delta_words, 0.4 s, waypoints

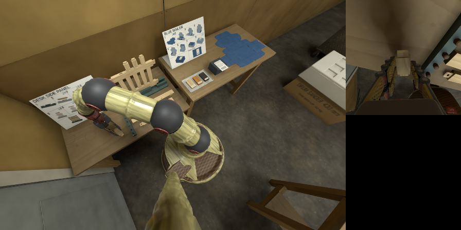R -433 884 241, 29 93 -21, 56 1 83, 33. Base. Camera 953, 1 92 39, 100 -1 0

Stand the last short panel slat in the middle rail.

R right 39 up 117 away 81 tipaway 10 cw 7 tipleft 15 close 9 B500500500
